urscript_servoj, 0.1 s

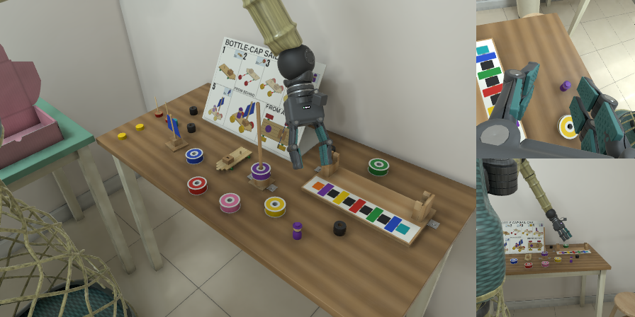R joints 113 11 -34 100 -20 -34 -51, 497 -694 181, -51 -42 -75, -65 76 1, 54. Torso joints 801. Camera -153 -947 721, 65 46 -61, 53 -85 -7
servoj([1.9756, 0.1984, -0.5922, 1.7433, -0.3422, -0.5982, -0.8938])
rq_move(131)
set_torso([0.801])

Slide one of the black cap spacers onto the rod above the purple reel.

servoj([1.8843, 0.2556, -0.5934, 1.6371, -0.3233, -0.6414, -0.8702])
rq_move(133)
